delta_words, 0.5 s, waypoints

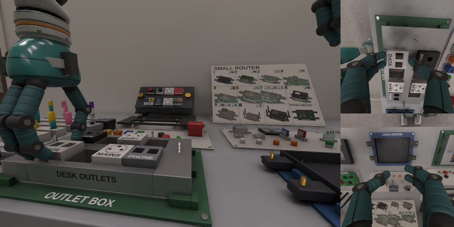R 264 -83 202, 0 100 0, -99 0 11, 30, tips 0 -24 146, 12 23 147, -12 23 147. L -177 78 213, 1 100 -1, 16 1 99, 48, tips 0 33 145, 12 -32 146, -12 -32 147. Base. Camera 133, 0 16 99, 100 0 0

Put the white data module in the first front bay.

R right 0 open 1t500500500i500500500m500500500 L right 4 up 11 away 21 tipaway 3 open 2t500501500i500500500m500499500 B500500500
